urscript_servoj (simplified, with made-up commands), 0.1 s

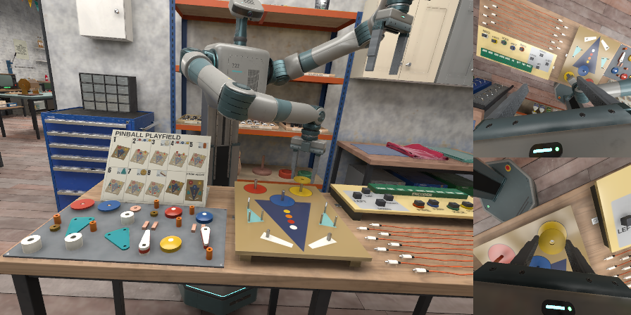R joints 74 4 -96 98 -107 85 -25, 490 99 100, 0 0 -100, 87 50 0, 69. L joints 121 35 -98 83 -66 103 -131, 632 232 533, 0 0 -100, 0 -100 0, 128. Torso joints 833. Base. Camera 1130 -598 452, -82 48 -30, 48 87 7
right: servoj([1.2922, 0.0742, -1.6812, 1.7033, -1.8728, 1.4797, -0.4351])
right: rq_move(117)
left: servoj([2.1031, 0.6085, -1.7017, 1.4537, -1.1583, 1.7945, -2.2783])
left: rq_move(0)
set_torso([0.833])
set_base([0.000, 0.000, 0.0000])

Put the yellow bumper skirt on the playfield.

right: servoj([1.2869, 0.0720, -1.6853, 1.6974, -1.8781, 1.4756, -0.4367])
right: rq_move(137)
set_base([0.000, 0.000, 0.0002])
